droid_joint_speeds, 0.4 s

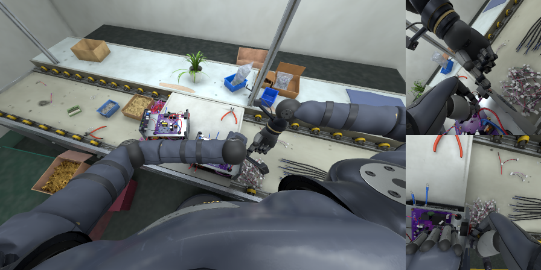R joints 62 83 -90 127 91 -67 101, 289 -252 200, -43 72 -54, 24 -49 -84, 0, tips 11 43 122, 19 51 126, 6 44 68, -10 42 60, -21 40 55. L joints 52 -7 -92 104 18 -87 56, 322 -203 184, 9 8 -99, -69 73 0, 0, tips 16 -39 125, 16 -54 126, 6 -44 69, -10 -40 61, -21 -40 55. Torso joints 760. Base. Head -13 60. Camera 115 -16 730, 49 -11 -86, -23 -97 0

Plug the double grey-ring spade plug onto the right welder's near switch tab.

[0.00, 0.00, 0.00, 0.00, 0.00, 0.00, 0.00, 1.00, 0.000, 0.000, 0.000, 0.000, 0.000, 0.000, 0.000, 0.000, 0.000, 0.000, 0.000, 0.000, 0.000, 0.000, 0.000, 0.00, 0.00, 0.00, 0.00, 0.00, 0.00, 0.00, 1.00, 0.001, -0.004, -0.001, 0.001, 0.007, -0.001, 0.000, 0.000, -0.011, 0.001, -0.002, -0.007, -0.001, 0.000, -0.005, 0.000, 0.000, 0.000, 0.000, 0.00, 0.00]
